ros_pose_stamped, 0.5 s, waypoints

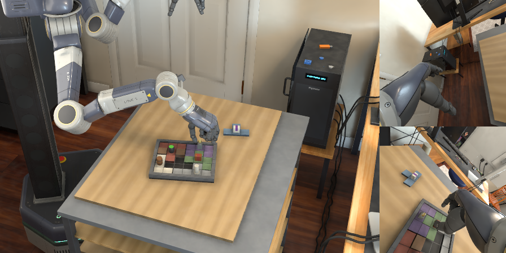R 481 -486 93, -1 1 -100, 96 -26 -1, 26, tips 15 18 125, 15 76 126, 6 43 69, -10 41 60, -22 41 55. L 505 14 294, 0 0 -100, -100 0 0, 96, tips 15 12 123, 21 -106 124, 4 -106 125, -13 -107 122, -28 -104 102. Base. Camera 231 -1713 1130, 13 78 -62, 99 -17 0
right_pose: {position: {x: 0.4814, y: -0.4859, z: 0.0929}, orientation: {x: -0.795, y: -0.606, z: 0.001, w: 0.006}}
right_gripper: {position: 0.0262}
right_thumb: {thumb_x: 0.0148, thumb_y: 0.0181, thumb_z: 0.1246}
right_index: {index_x: 0.0152, index_y: 0.0760, index_z: 0.1258}
right_middle: {middle_x: 0.0064, middle_y: 0.0427, middle_z: 0.0691}
right_ring: {ring_x: -0.0096, ring_y: 0.0412, ring_z: 0.0599}
right_little: {little_x: -0.0222, little_y: 0.0409, little_z: 0.0545}
left_pose: {position: {x: 0.5052, y: 0.0140, z: 0.2942}, orientation: {x: -0.707, y: 0.707, z: 0.001, w: 0.000}}
left_gripper: {position: 0.0960}
left_thumb: {thumb_x: 0.0151, thumb_y: 0.0120, thumb_z: 0.1231}
left_index: {index_x: 0.0211, index_y: -0.1057, index_z: 0.1242}
left_middle: {middle_x: 0.0040, middle_y: -0.1062, middle_z: 0.1253}
left_ring: {ring_x: -0.0125, ring_y: -0.1069, ring_z: 0.1215}
left_little: {little_x: -0.0281, little_y: -0.1044, little_z: 0.1022}
base: {forward: 0.0000, left: 0.0000, turn_left: 0.000}

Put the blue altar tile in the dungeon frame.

right_pose: {position: {x: 0.6115, y: -0.3800, z: 0.0800}, orientation: {x: -0.788, y: -0.616, z: -0.001, w: 0.001}}
right_gripper: {position: 0.0280}
right_thumb: {thumb_x: 0.0150, thumb_y: 0.0170, thumb_z: 0.1246}
right_index: {index_x: 0.0152, index_y: 0.0769, index_z: 0.1258}
right_middle: {middle_x: 0.0065, middle_y: 0.0437, middle_z: 0.0742}
right_ring: {ring_x: -0.0096, ring_y: 0.0399, ring_z: 0.0657}
right_little: {little_x: -0.0210, little_y: 0.0391, little_z: 0.0589}
left_pose: {position: {x: 0.5058, y: 0.0141, z: 0.2943}, orientation: {x: -0.707, y: 0.707, z: 0.001, w: 0.000}}
base: {forward: 0.0001, left: 0.0002, turn_left: 0.000}
